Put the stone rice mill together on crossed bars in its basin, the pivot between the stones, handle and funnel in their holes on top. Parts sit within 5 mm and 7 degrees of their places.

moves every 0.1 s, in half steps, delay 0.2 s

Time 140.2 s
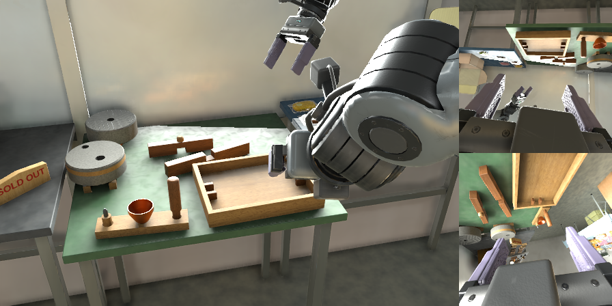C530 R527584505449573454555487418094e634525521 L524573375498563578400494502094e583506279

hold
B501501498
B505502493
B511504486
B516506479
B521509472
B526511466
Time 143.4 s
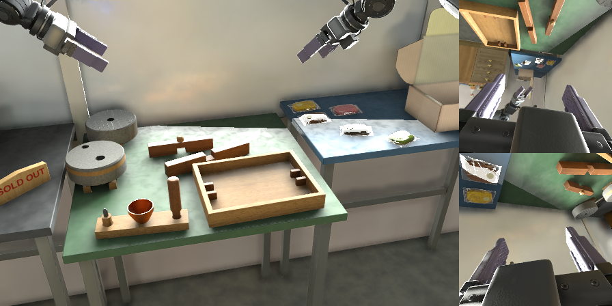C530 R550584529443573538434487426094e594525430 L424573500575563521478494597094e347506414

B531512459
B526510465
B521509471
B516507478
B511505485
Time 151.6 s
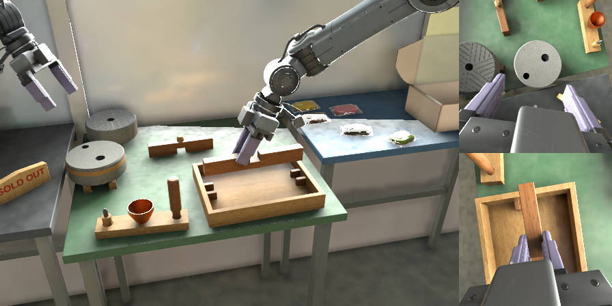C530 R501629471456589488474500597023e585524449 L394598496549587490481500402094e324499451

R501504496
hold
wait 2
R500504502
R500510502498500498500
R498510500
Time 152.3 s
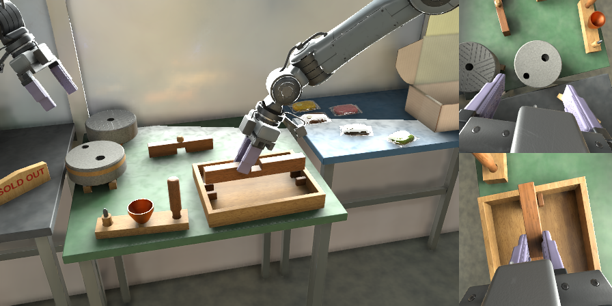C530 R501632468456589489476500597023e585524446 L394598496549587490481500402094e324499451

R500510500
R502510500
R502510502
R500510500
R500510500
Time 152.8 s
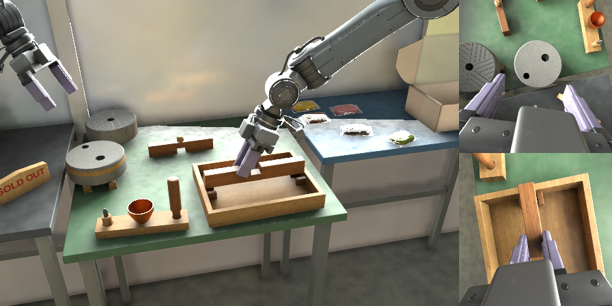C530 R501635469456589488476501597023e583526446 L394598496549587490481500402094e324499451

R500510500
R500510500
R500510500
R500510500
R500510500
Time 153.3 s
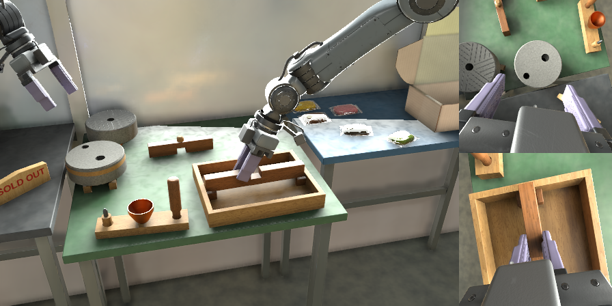C530 R501638469456589488476501597023e582528446 L394598496549587490481500402094e324499451

R500512500
R500510500
R502510500
R502506500
hold
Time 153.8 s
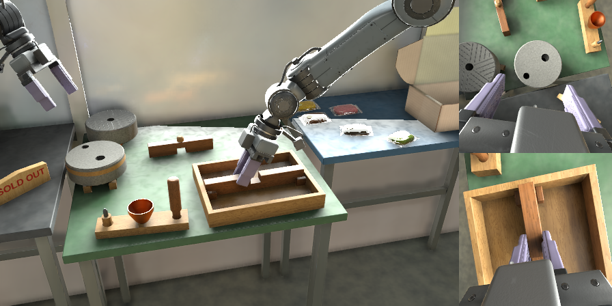C530 R501641469456589488476501597023e580530446 L394598496549587490481500402094e324499451

R500500500
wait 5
R500500498500500500521
hold
hold
R500500498
hold
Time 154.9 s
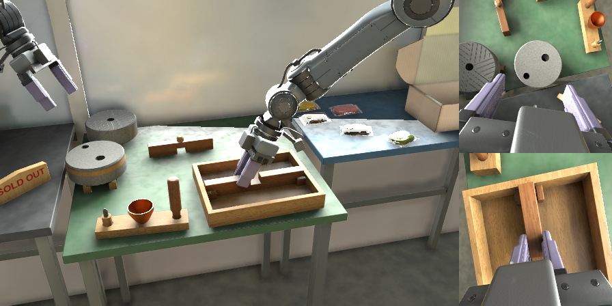C530 R501642468456589488476501597029e580530446 L394598496549587490481500402094e324499451

hold
hold
hold
R504492501
R507482504
R510468510
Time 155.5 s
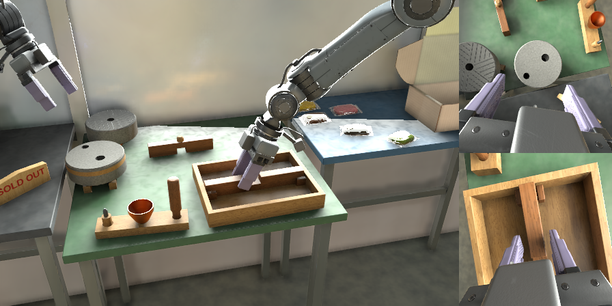C530 R501641468456589488476501597044e580530445 L394598496549587490481500402094e324499451

R509460518
R497458532
R480460547
R458468565
R443478578500500500506
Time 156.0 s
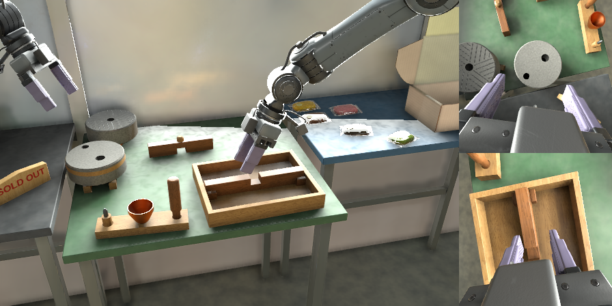C530 R502632474456589488476501597044e584525448 L394598496549587490481500402094e324499451

R434486582
R432492584500500500504
R432496584
R433496586500500500506
R433498586
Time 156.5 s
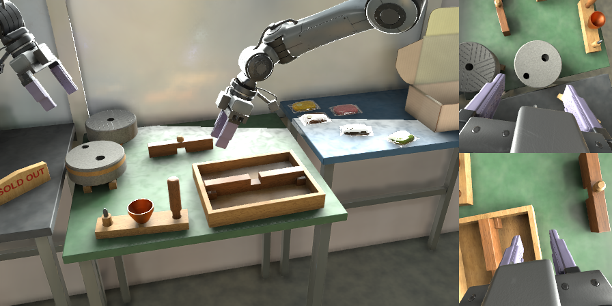C530 R486627495456589489476501597049e574536460 L394598496549587490481500402094e324499451

R434498584
R440498573
R451498561
R466498544
R480498528502500500500
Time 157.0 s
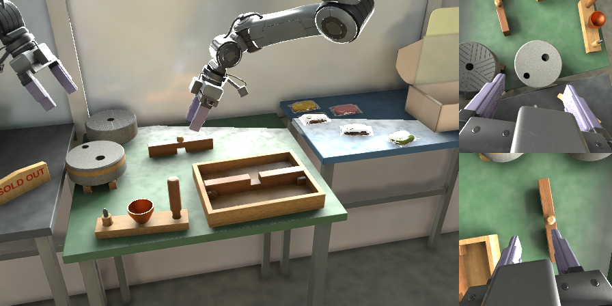C530 R468627517456589488476501597050e555545477 L394598497548587490481500402094e324499451

R491498512
hold
hold
R495510497
R489522496500502500500
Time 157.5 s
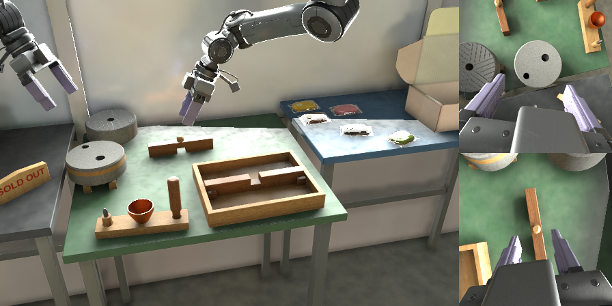C530 R464626523456589489476500597050e549546483 L394598496549587490481500402094e324499451

R479536494
R473544492
R475544495
R480538496500500500460
R490524498500500500460
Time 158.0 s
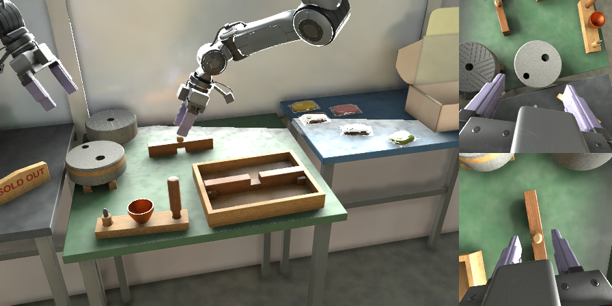C530 R459635521456589489476500597050e545548482 L394598496549587490481500402094e324499451

R496512499500500500460
R500506500
R500502500500500500469
hold
hold
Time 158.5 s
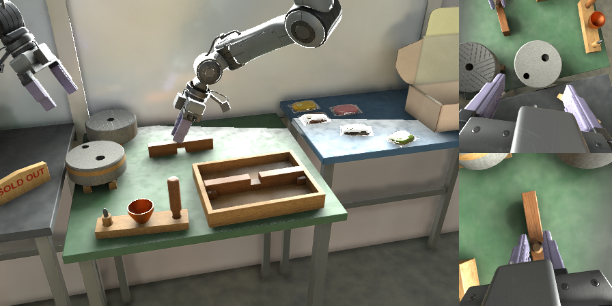C530 R458640521456589489476500597020e540549483 L394598496549587490481500402094e324499451

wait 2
R500492500
R500484500500502500500
R503472496500504500500
R510462492500508500500
R517456485500516500500e537500461
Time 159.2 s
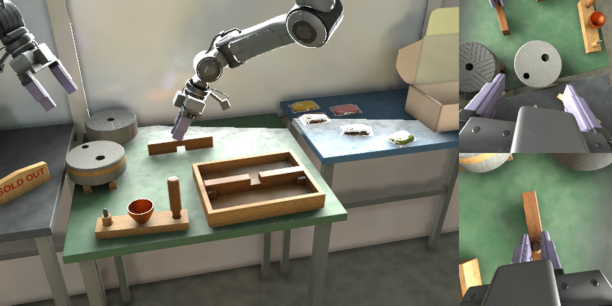C530 R457637521456589490478500597019e541549482 L394598496549587490481500402094e324499451

R525454477500524500500
R531458470500530500500
R535460468500534500500
R538462465500536502500
R538466463500538502500
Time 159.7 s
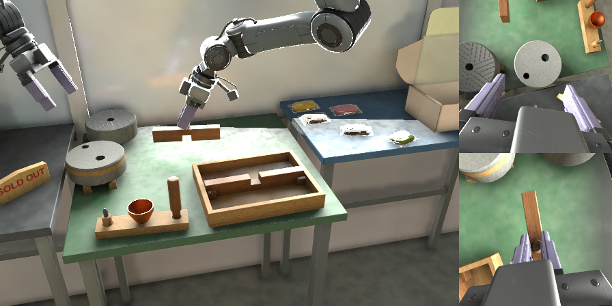C530 R464625515455589499498500600019e552548471 L394598496549587490481500402094e324499451

R541472461500538500500
R543478462500536500500
R545486460500536500500
R547494459500538500500
R548498455500538500500
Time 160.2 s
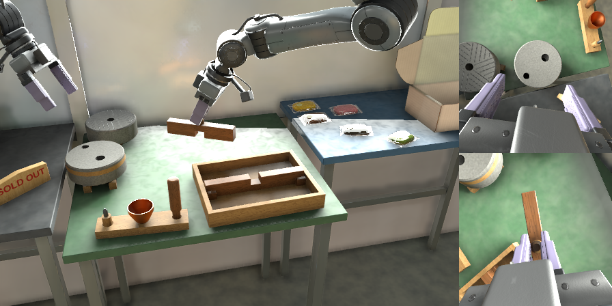C530 R475617505457589515533500594019e567541452 L394598496549587490481500402094e324499451

R546500454502536500500
R548500457502536500500
R550500455500538500500
R550500455500538498500
R550500455500536498500
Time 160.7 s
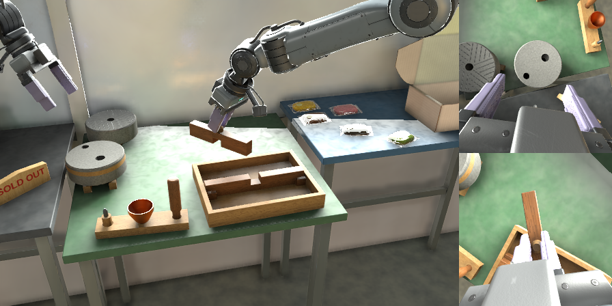C530 R488617492464589529564501577019e575531432 L394598496549587490481500402094e324499451

R550502455500536500500
R548504457500538500500
R545512460500538500500
R540522463500536500500
R533528470500532500500
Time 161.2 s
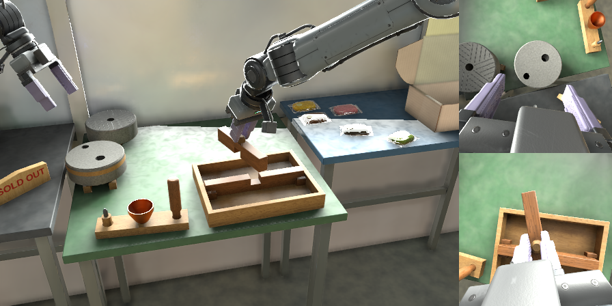C530 R502618480477589539587501550019e576520415 L394598496549587490481500402094e324499451

R525530477500528500500
R517526485500520498500
R510516490500512498500
R503508496
hold
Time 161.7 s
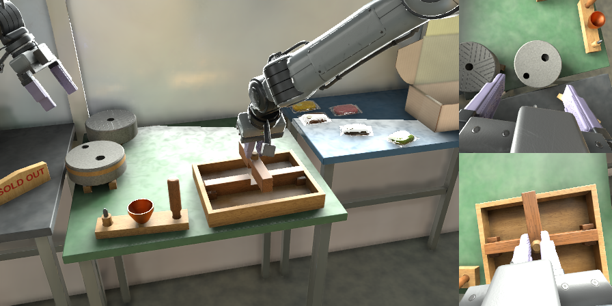C530 R510625473488589544597500526019e569519405 L394598496549587490481500402094e324499451

hold
R500498500
hold
R502502500
R502506502500500502500
R500510502
R500512500
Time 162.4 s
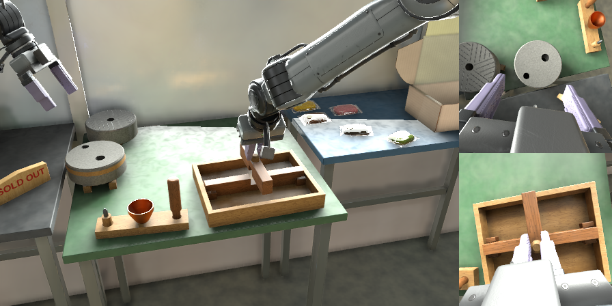C530 R510626473489589544597500525019e568519405 L394598496549587490481500402094e324499451

R498512498
R500510498
R500510498
R502510498498500498500
R502508498
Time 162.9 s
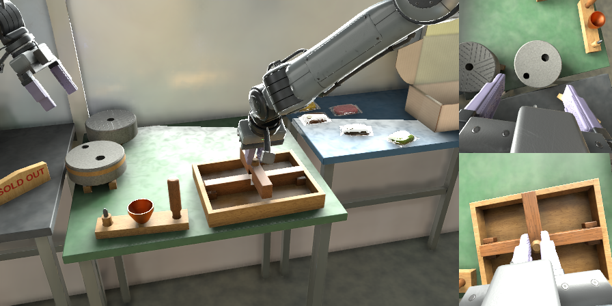C530 R510629473488589544597501525019e567521406 L394598496549587490481500402094e324499451

hold
hold
hold
R500504500500500500500
R500508502
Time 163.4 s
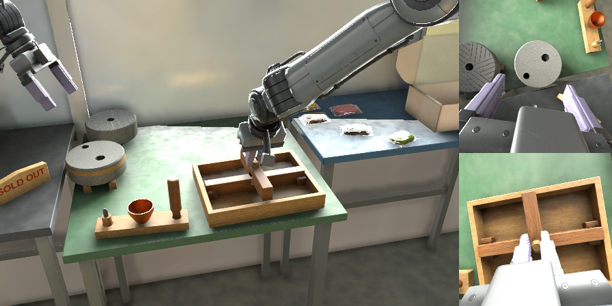C530 R510630473489589544597500525019e566521406 L394598496549587490481500402094e324499451

R500512502
R500512502
R500512500
R500514500
R498512500
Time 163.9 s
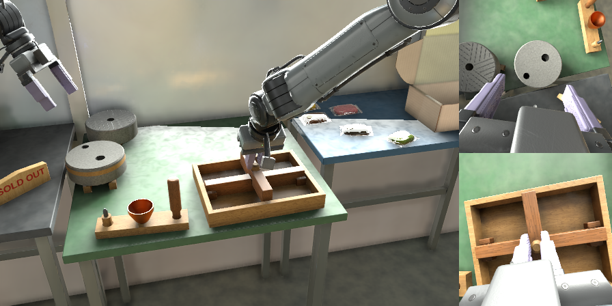C530 R510632473489589544597500525019e566522406 L394598496549587490481500402094e324499451

R500512500
R500514500
R500514500
R500512500
R500512498
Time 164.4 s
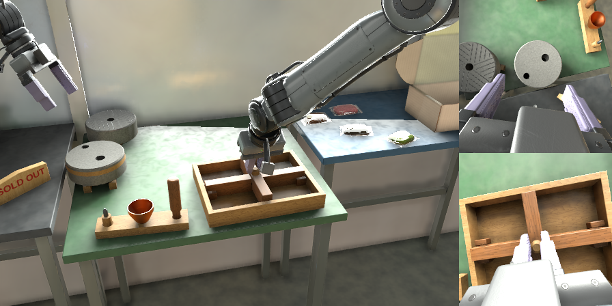C530 R510635473489589544597500525019e565524407 L394598496549587490481500402094e324499451

R500512498
R500510498498500500500
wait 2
R500506498500500500521
R500500500
hold
R500498500
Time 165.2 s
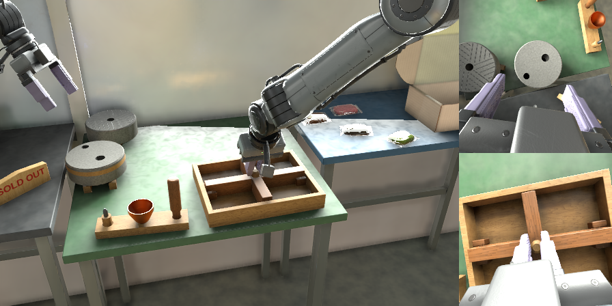C530 R510637473488589544597500525019e564525407 L394598497549587490481500402094e324499451

hold
hold
hold
hold
R501492496 L498506510500496500500
R502482492 L496516522500492500500
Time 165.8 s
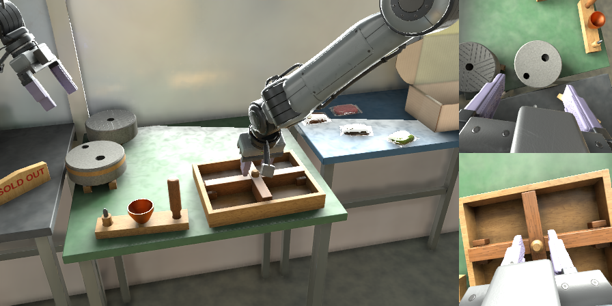C530 R510636473489589544597500525040e564525407 L394598496549587490481500402094e324499451

R500472490500498500500 L492528537500486500500
R495464493500496500508 L487540552500478500500
R480462508500488500500 L484552568500472500500
R462468525500480500519 L479560579500468500500
R443482547502472500500 L478560587502466500500
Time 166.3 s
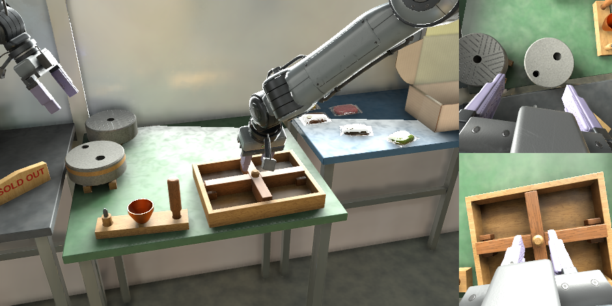C530 R510631471488589544596500526040e566521405 L392604504549587496492500400094e327503453

R430492561502466500515 L478560585502466502500
R425498568502464500500 L481554574500468502500
R424498570502462502511 L485544562500474500500
R422500570500462502500 L488532540502482500500
R424500570500462500513 L492518527502488500500
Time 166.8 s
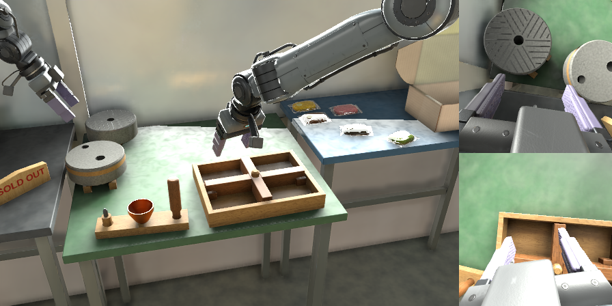C530 R494626484477589540586500551071e566529415 L387620526548587511523499403094e336513462

R422498570500462500500 L496508511
R425498568500462502500 L499504504
R425498568500462502500
R425498568500462502500
R424498570500462502500
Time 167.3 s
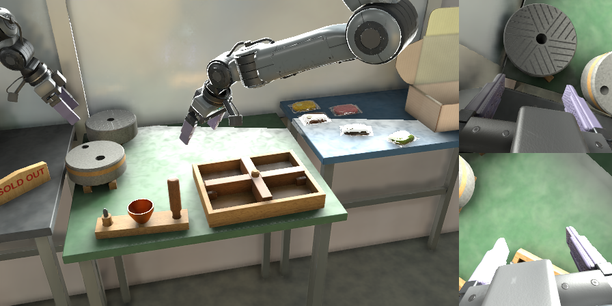C530 R473626504463588529562500579094e559543436 L385625533547587516532500405094e341517465

R425498568500462502500
R425498566500462502500
R425498566500462502500
R425498566500462502500
R427498565500464502500
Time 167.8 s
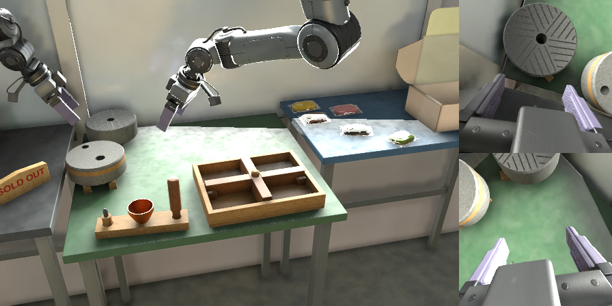C530 R452625523454588515530500595094e542553461 L385625533547587516532500405094e341517465

R437498558500468500500
R447500550500472500500
R462500535500480500500
R477500522500488500500
R490500508
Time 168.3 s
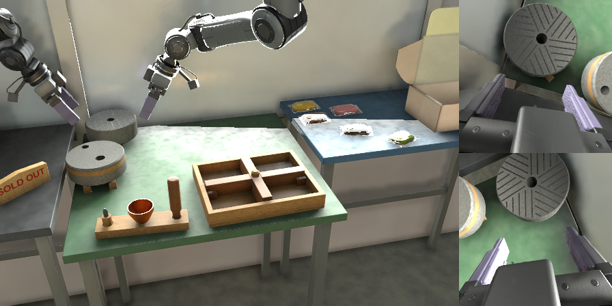C530 R434625540451587499498500600094e521550488 L385625533547587516532500405094e341517465

R500500502500498500500
hold
hold
R496510499 L504508503
R490522498 L507518504
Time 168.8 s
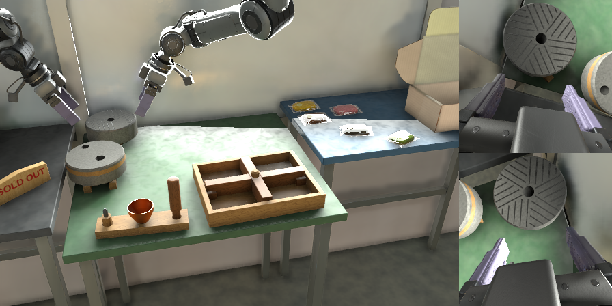C530 R431625543451587496492500600094e517547493 L385625533547587516532500405094e341517465

R486532497 L512530502
R486540499 L513540505
R488542500 L513542505
R488536500 L511538504
R488526500 L509528504
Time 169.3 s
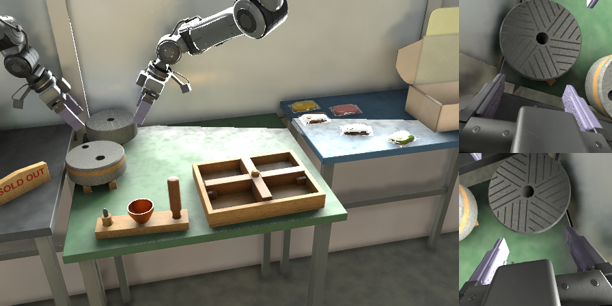C530 R428632542451587496492500600094e513547494 L387631534547587515532500405094e346520468

R486516497 L513516505
R482506496500500502500 L519506506
R477498493501498504500 L525500505501502496500
R471494490501498506500 L533496507504502493500
R460490488500496510500 L545496509504504491500
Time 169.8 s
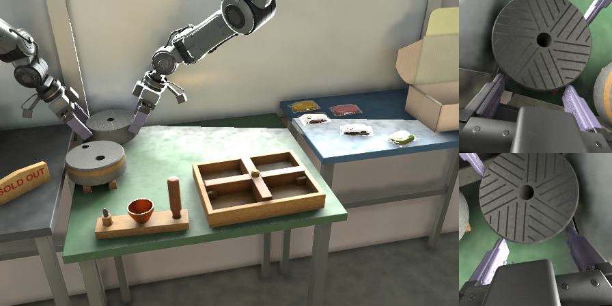C530 R424638542450587496492500600094e507545496 L391638535547587516532500405094e352524471

R454488484 L553494511
R450486484500496512500 L559494510504506489500
R448486483
hold
hold
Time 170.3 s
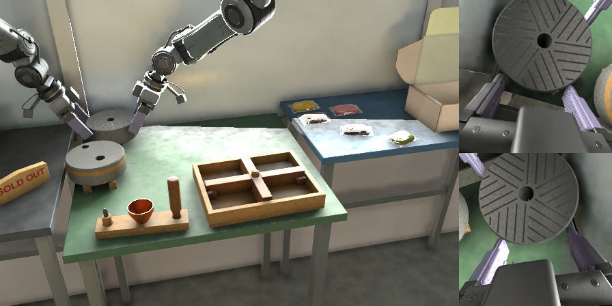C530 R424638542450586496492500600094e507545496 L391638535547587516532500405094e352525470

R448482483 L559490512
R446476483 L561484513e510500510
R447466481 L561474511505506485500e501496506
R449456481501494516500 L561464511e496494499
R452446484500494518500 L565452511507504485500
R458440485 L569444512507502485500
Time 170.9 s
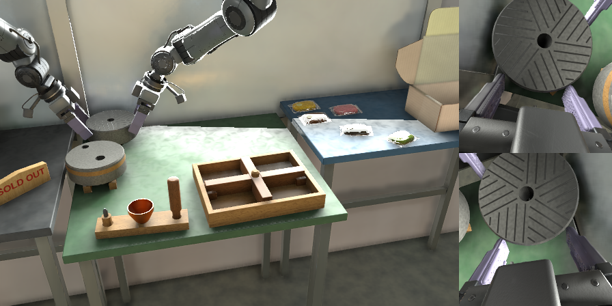C530 R424638541451587496492500600094e508546495 L391638535547587515532500405094e351524470

R468434479501492516500 L577438504508502483500
R475430470499492516500 L585432495508500483500
R487432465499490516500 L592430488508498483500
R498434463499490516500 L601432486508498483500
R507440458501490516500 L608436483508498483500
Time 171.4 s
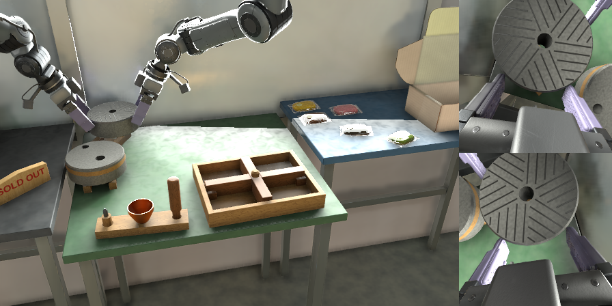C530 R429628537451587495490500600094e517549490 L396628529546587516534500406094e342520464

R516448454501488516500 L615440479506496481500
R521458449499488516500 L620448474506494481500
R525468448499488516500e545508458 L622456472506494483500
R528476444499488516500 L623462470506494483500e516522493
R532482443499488516500 L625468469506494481500e522528494
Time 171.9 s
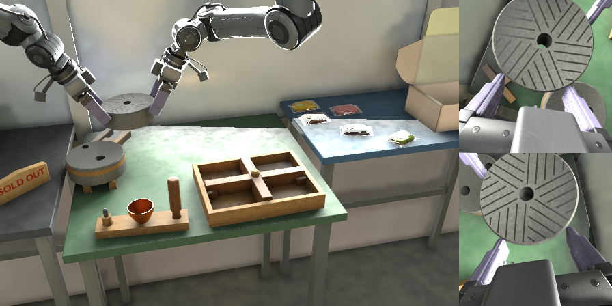C530 R444617528452587491483501599094e532550484 L412618518544587520541500409094e337520455

R535486442499488514500 L625472467506494481500e528534494
R535488440499490514500 L625472467506494483500
R535486438499490516500 L623472466506494483500
R537486438499488514500 L623472466506492483500
R537488438499488514500 L621472468506492483500
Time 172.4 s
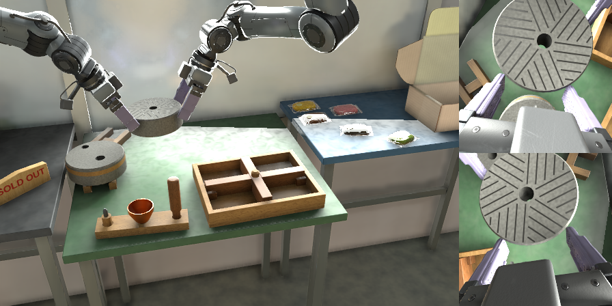C530 R464616516452587487475501597094e549549473 L432617504543587524548501412094e341526452

R538490436497490514500 L621472468506492483500
R538490436497490514500 L619472467504492482500e550542496
R540488435497488516500 L619470467506492483500e554540497
R540488435497488516500 L619470469506492483500e558540496
R540490433497490514500 L619472469506492483500
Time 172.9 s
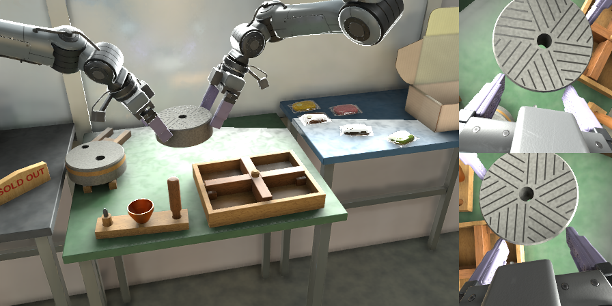C530 R484617503454587483468502595094e566542463 L454617489540587527555500416094e352537448

R541492431497490514500e544464448 L617474469506492483500
R543490431497488514500e541462451 L617472469506492483500
R543490431495488513500e540456455 L616472471506492483500
R541492431495488513500 L614476473506492483500
R534500434495488513500 L607482477506492483500
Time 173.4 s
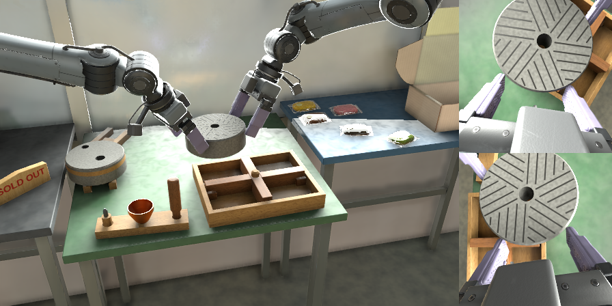C530 R504617491455587479461501592094e580531453 L475617474538587530561501421094e367547446

R526506436495488513500 L598488481506492483500
R516510442495490513500 L586490491505494485500e568512508
R507510448495490513500 L578492500505494485500e558508508
R497510456 L566494508506494483500
R486510458493492513500 L556492514
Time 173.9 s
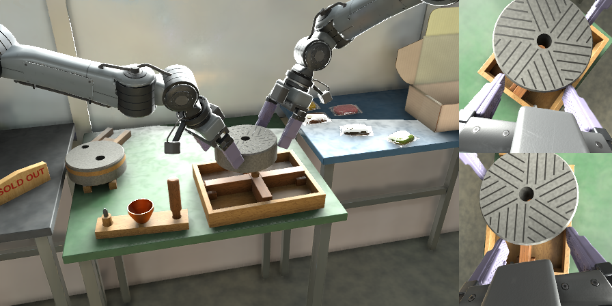C530 R521620480456587476454501589094e588520447 L493620461536587533566501425094e386552445

R477508465 L545490520506496483500
R470504467495492515500 L540486525
R469498471495494515500 L537480528
hold
R470490469 L537474528
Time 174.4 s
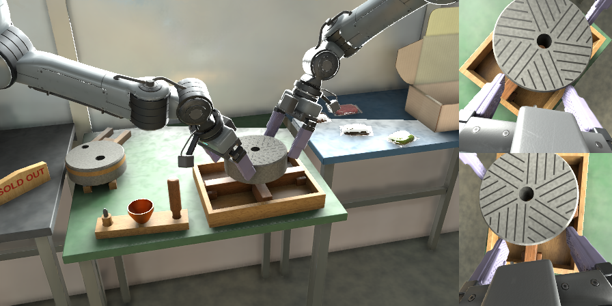C530 R525625478457587475452502587094e588520447 L498624458535587534569500427094e393553444

hold
hold
R469494473495494515500 L537476530507498485500
R468498475496494518500 L538480534509498488500
R469500473 L538484534
R468504469 L537488530
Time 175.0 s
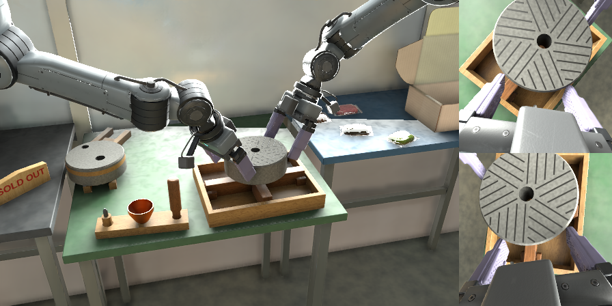C530 R525625478457587475451502587094e588521447 L498625458535587534569501427094e393554444

R468506467 L537490528
R466506466 L537488528
R468506469 L539488529
R468506469 L539488529
R468504467 L537488528507498485500
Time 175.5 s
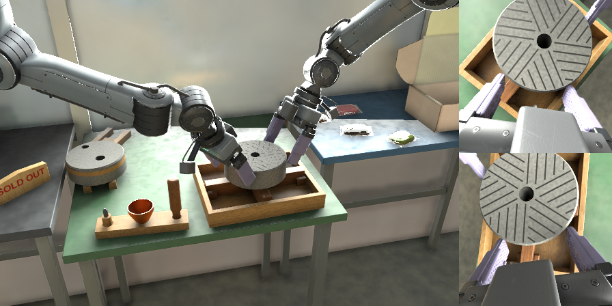C530 R525629479456586476452500587094e586523447 L498629459534588534569502427094e395554443

R468500467495496513500 L533486527505498487500
L533488529
hold
hold
R477500475496496507500 L524490521504500491500
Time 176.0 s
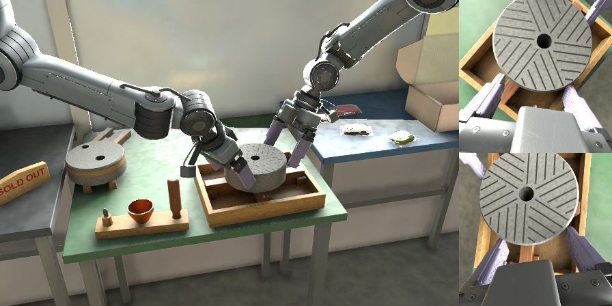C530 R525631479456586475451500587094e585524447 L498630459534588535569502427094e395554442

R483500482497498505500 L516494513501500494500
R494502491499500504500 L505496505501500496500
R502500498500500502500 L496498497500500498500
R509498504500500500500 L490496490500500500500
R516496510 L484496487
L491496492
